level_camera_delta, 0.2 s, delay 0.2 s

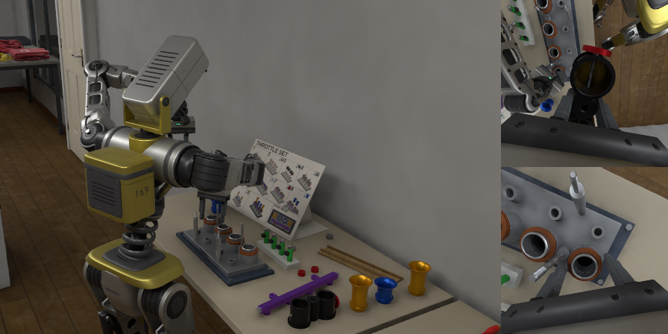R -121 854 1898, -7 99 -16, -92 0 40, 70. L -229 588 1834, 1 100 0, -98 1 -18, 37. Base. Camera 931, 1 33 95, 100 -2 0

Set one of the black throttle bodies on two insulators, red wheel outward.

R537462495506510502500 L500499500500500500464 B500500500
